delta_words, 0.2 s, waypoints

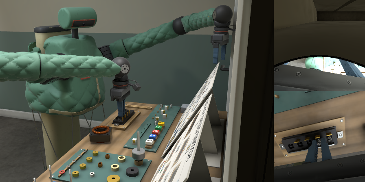R -75 451 1164, 0 100 0, -33 0 -95, 11. L 396 244 1341, 0 100 0, -53 0 -85, 110. Camera 491, 0 29 96, 100 1 0

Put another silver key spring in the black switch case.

R down 8 tipaway 0 open 5 L right 0 tipaway 0
